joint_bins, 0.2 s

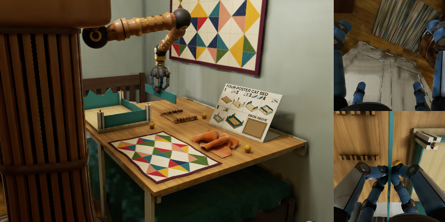R joints 88 103 -116 105 97 -58 -53, 523 -640 205, 6 2 -100, 41 91 4, 6, tips 0 -14 177, 12 2 177, 1 12 178, -11 -2 176. L joints -42 48 84 94 -48 -98 43, 664 328 39, 0 0 -100, 0 -100 0, 195, tips 0 110 179, 110 0 179, 0 -110 179, -110 0 179. Torso joints 431. Base. Camera -1393 -290 645, 94 -20 -29, -20 -98 2

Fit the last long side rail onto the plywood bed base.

125 132 131 138 127 128 141 0 128 128 128 128 128 128 128 128 128 128 129 127 128 128 128 128 128 128 128 255 128 128 128 128 128 128 128 128 128 128 128 128 129 128 128 128
